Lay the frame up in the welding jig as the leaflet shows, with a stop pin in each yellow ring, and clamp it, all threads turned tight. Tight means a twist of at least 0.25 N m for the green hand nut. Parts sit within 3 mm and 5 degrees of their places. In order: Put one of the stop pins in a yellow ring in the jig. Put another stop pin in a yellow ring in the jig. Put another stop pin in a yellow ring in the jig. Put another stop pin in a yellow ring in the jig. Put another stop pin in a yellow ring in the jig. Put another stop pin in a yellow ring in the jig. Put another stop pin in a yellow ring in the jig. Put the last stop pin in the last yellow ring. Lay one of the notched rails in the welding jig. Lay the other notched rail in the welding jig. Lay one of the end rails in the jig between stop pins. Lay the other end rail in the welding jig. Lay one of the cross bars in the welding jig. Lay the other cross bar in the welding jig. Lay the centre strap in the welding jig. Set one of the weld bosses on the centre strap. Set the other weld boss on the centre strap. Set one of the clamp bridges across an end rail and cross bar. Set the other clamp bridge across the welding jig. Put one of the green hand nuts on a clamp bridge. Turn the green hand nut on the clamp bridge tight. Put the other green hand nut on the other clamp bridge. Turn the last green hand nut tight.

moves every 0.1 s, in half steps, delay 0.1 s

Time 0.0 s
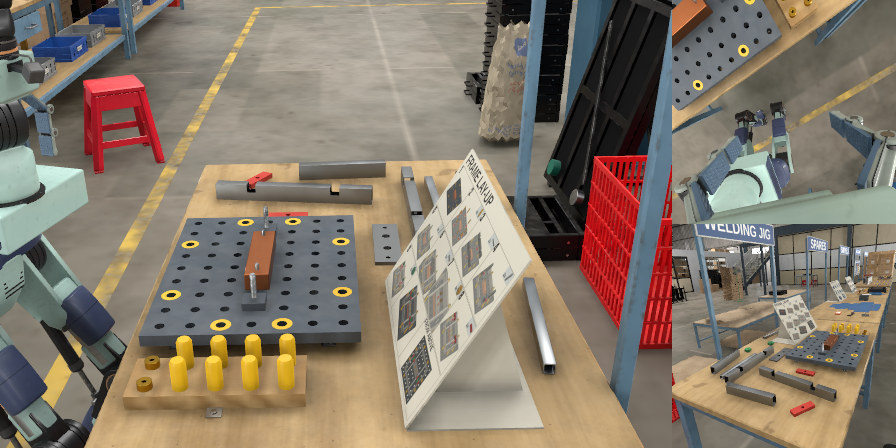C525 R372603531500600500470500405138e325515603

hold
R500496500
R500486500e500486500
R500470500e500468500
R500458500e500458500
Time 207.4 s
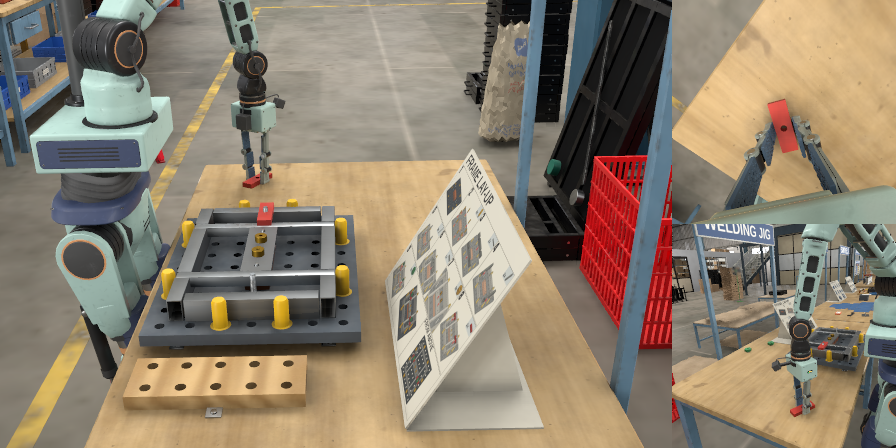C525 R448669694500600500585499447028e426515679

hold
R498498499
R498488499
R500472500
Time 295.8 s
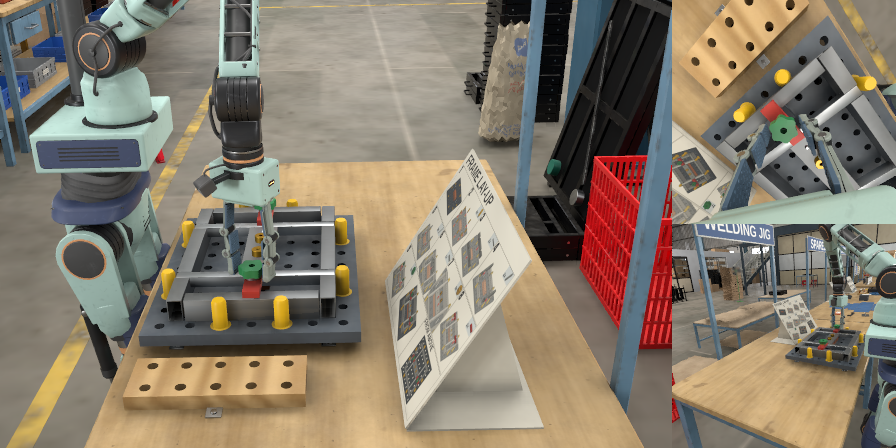C525 R462645526499600500403500522053e451516591

R500498500500382500500
R500498500500384500500
R500500500500384500500
R500500500500382500500
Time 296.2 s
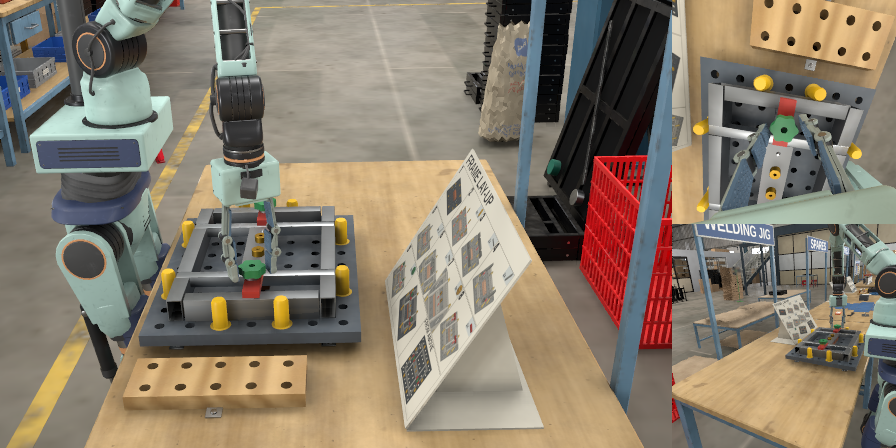C525 R462645526499600499422499438053e443512585

R500500500500382500500
R500500500500382500500e472490478
R500500500500384500500
R500500500500382500500
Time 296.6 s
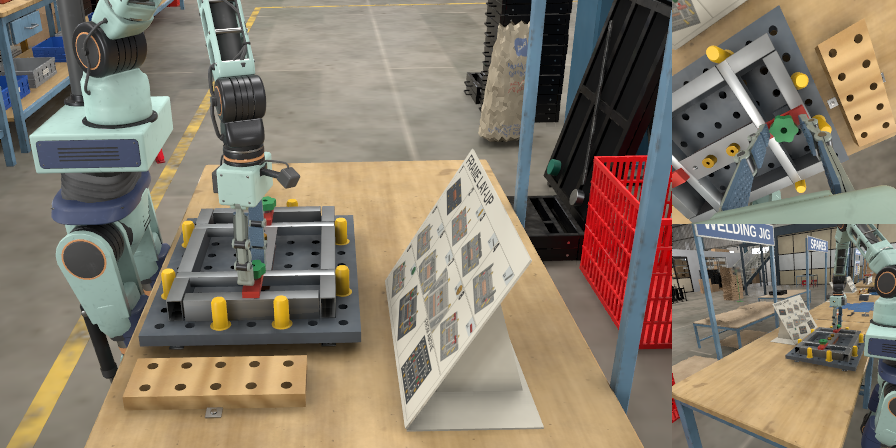C525 R462645526500600499500499400053e436509580

R500498500500384500500
R500498500502384501500
R499500502502384501500
R500500500500382500500
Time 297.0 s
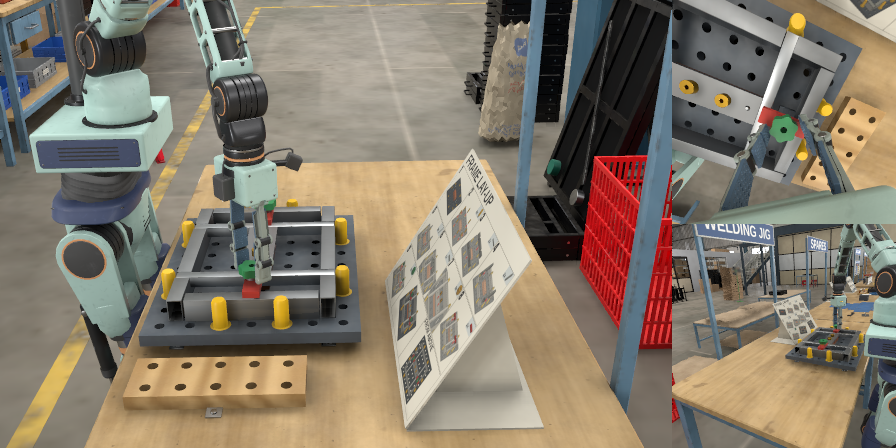C525 R462645526499600500577500437053e429508574

R500500500500384500500
R500500500500382500500e470502479
R500500500500388500480
R500500500501428498500
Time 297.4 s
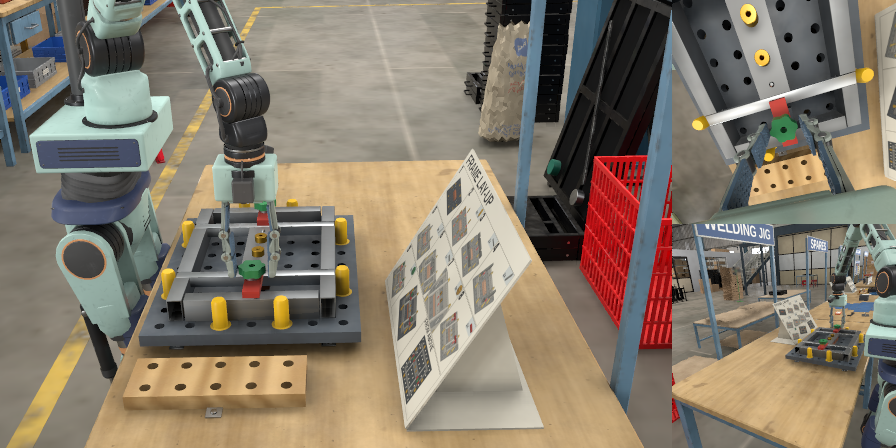C525 R462645526499600499598501519053e422509569

R500500500501470498500
R500502500500492500500
hold
hold
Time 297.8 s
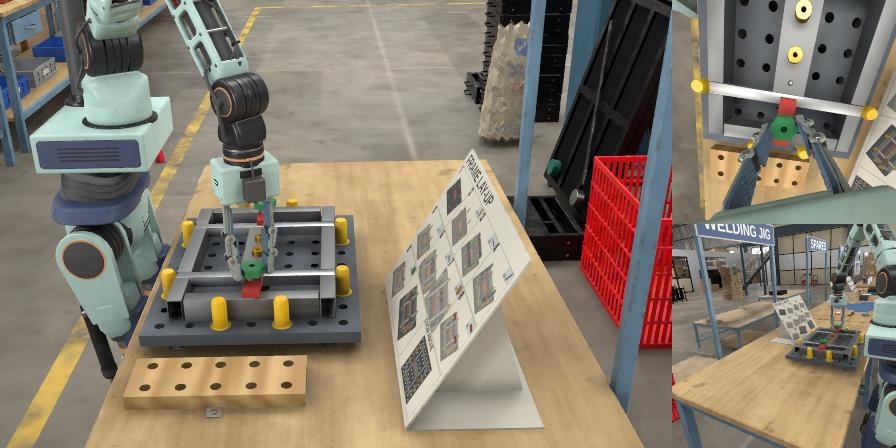C525 R462645526500600499591501542042e421509568

hold
hold
R500502500500552500500
R500502500500602500500
R500502500500618500500
